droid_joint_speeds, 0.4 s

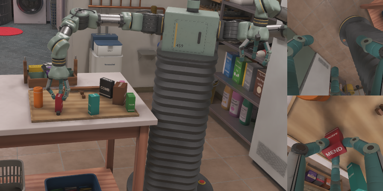R joints 101 71 -117 77 -108 88 30, 460 -563 964, 0 1 -100, -61 79 1, 32, tips 0 -22 148, 21 13 147, -22 14 148. L joints 113 59 -79 120 -118 141 -58, 368 286 1214, 0 0 -100, 34 -94 0, 92, tips 0 53 146, 47 -27 147, -46 -27 147. Torso joints 435. Base. Camera 2045 -20 1648, -93 -9 -37, -13 99 8

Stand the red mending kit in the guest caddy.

[0.04, 0.02, 0.00, 0.02, -0.02, 0.05, -0.01, 0.87, 0.000, 0.003, -0.001, -0.001, -0.003, 0.000, 0.000, 0.000, 0.000, 0.00, 0.00, 0.00, 0.00, 0.00, 0.00, 0.00, 0.36, 0.000, 0.000, 0.000, 0.000, 0.000, 0.000, 0.000, 0.000, 0.000, 0.000, 0.000, 0.000, 0.000]
